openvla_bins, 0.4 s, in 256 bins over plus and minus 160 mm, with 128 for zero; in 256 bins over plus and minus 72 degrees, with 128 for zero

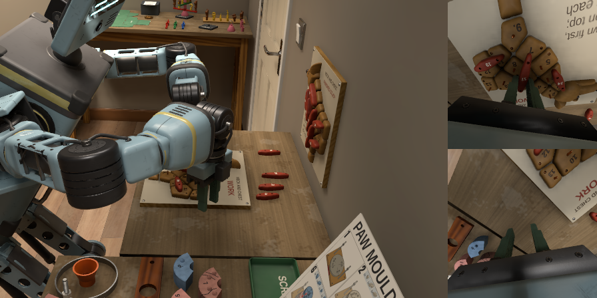R -36 122 1066, -6 88 47, 56 -37 74, 35. L -73 55 1256, 10 91 40, 41 -41 82, 18. Camera 695, 6 -88 -47

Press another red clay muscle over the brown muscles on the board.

128 128 128 128 128 128 81 128 128 128 128 128 128 76
